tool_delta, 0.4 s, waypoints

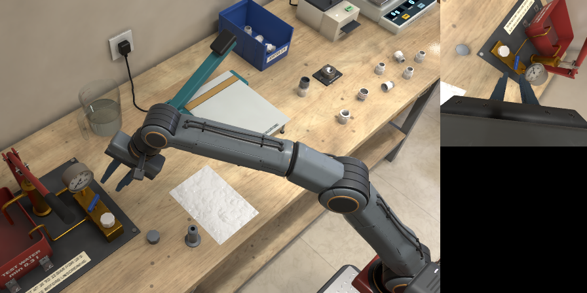R -228 995 641, -50 87 3, -84 -49 24, 32. Camera 2042, 4 79 61, 100 -4 0

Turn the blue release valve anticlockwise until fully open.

R509507584499499502500
